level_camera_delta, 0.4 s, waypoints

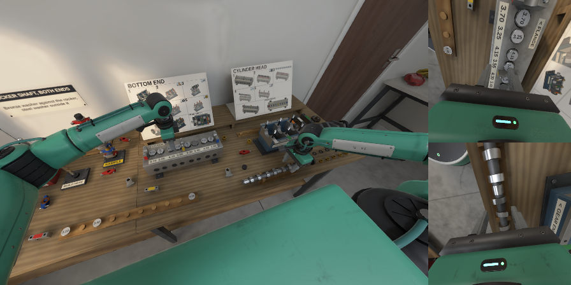R 366 598 373, 0 100 0, -31 0 95, 52. L -192 500 424, 0 100 1, -30 -1 95, 38. Base. Camera 1476, 0 76 65, 100 0 0

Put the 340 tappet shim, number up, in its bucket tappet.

R501500500500500500500 L402535400500500500503 B500500500
